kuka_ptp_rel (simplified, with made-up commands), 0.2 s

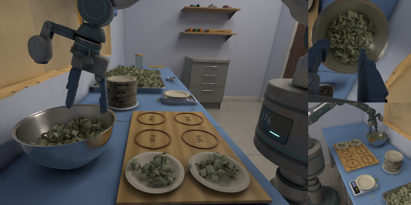R joints -6 56 66 0 38 90, 812 75 176, 33 3 -94, 94 9 33, 75. Torso joints 221. Base. Camera 617 531 342, -6 -94 -33, -100 5 3

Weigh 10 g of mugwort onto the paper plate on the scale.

; hold
